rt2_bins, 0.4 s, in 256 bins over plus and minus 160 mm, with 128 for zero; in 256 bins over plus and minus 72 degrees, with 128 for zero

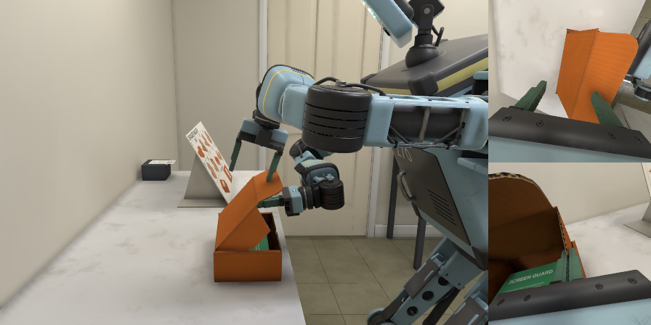R 491 -95 872, 99 -4 -15, -5 -100 -3, 2. L 513 13 995, 30 -1 -95, -95 0 -30, 85. Base. Camera 537 881 1223, -1 -97 -23, -100 1 -1

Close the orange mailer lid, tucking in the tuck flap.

0 128 128 128 128 128 128 255 119 128 98 128 128 128 103 128 128 128
